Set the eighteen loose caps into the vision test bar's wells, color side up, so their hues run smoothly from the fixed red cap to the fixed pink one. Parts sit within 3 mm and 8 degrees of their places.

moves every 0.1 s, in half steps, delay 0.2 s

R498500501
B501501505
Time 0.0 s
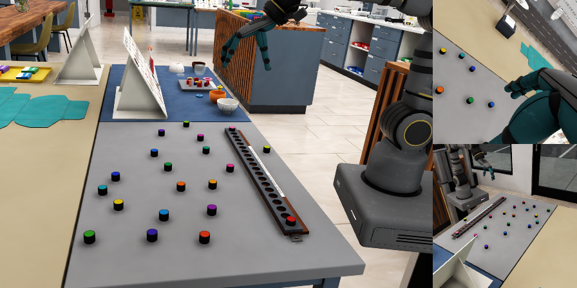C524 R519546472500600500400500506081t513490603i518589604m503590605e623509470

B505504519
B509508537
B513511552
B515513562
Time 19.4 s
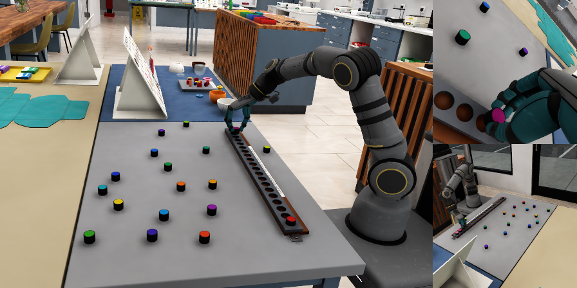C524 R523611537500600500400500501014t512525604i521552606m505552605e582544472

R500512500t500499500i500501500m500501500
R499506498t500499500i501501500
Rt500498500i500502500m500502500
Rt500498500i500503500m500503500
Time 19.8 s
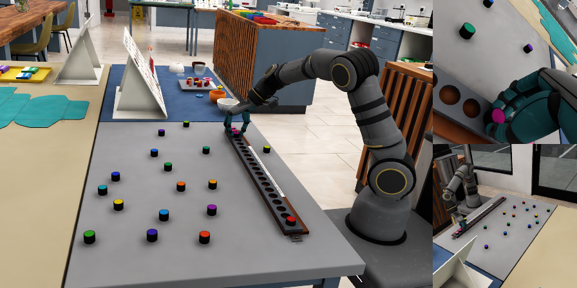C524 R523614537500600500400500501017t512524605i521553606m505553605e582544472

Rt500495500i500508500m500506500
R498500501t501493500i500509500m500506500
Rt501495500i499508499m500505500
Rt500499500i499502500
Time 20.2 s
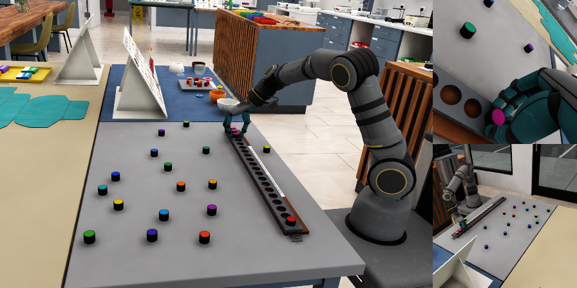C524 R523614536500600500400500501025t512520605i521558606m505557605e582544472

Ri500499500
R499490498t500501500i500498500
R500478497i500498500
R498468488
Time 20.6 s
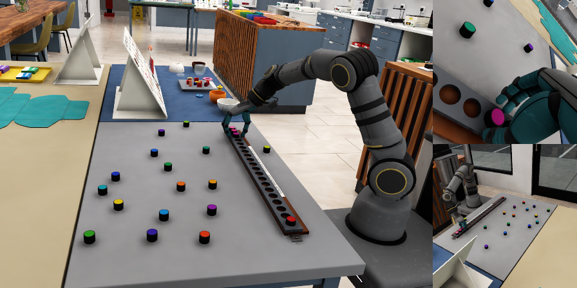C524 R523614537500600500400500501031t513518605i520562606m505561605e582544472

R497466474500498500500
R492472450
R487478425
R484486399499498498500
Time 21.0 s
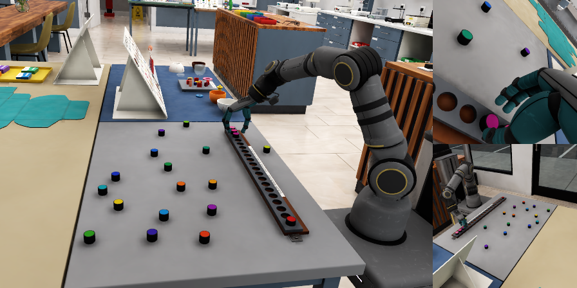C524 R522609533500600500400500501030t513518605i520561606m505561605e585542469

R481492380499496498500
R481498370
R479500369500496500500
R478500367500496500500
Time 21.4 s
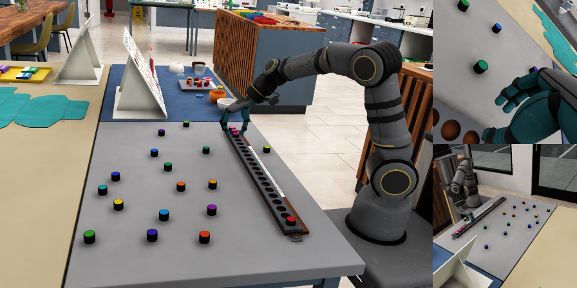C524 R519607517500600500400500500030t513518605i520561606m505561605e595537462

R478500367500494500500
R480498366
R481498368500496500500
R479498369500496500500
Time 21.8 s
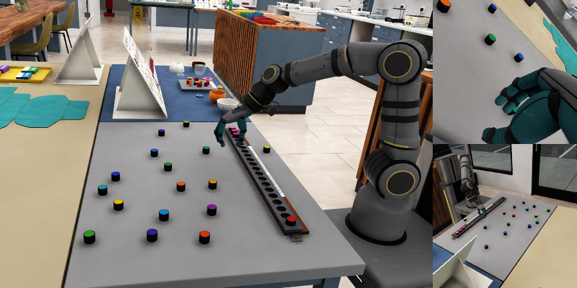C524 R515607494500600500400500497030t513518605i520561606m505561605e605535459

R479500369
R478500367497496500500
R478500367497496500500
R478500367
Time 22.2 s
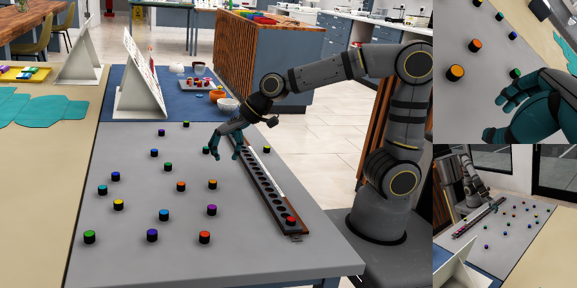C524 R511607468500600501400500495030t513518605i520561606m505561605e609535457

R479500369500496500500
R481502378
R483504389
R485510411497498500500
